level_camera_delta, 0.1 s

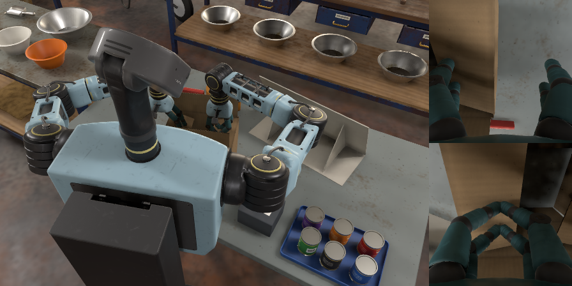R 7 873 878, 0 100 0, -98 0 18, 0, tips 19 -4 130, 19 5 131, -19 4 131, -19 -5 130. L -187 880 914, 1 100 -1, -98 1 18, 112, tips 18 66 132, 19 -68 130, -19 -68 130, -19 66 131. Base. Camera 1839, -1 73 68, 100 1 0

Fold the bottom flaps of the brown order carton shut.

R503489500500500500500t500523486i500466474m500467475r500533476 L500480501500500501500i500501501m500500500r500499500 B500500500
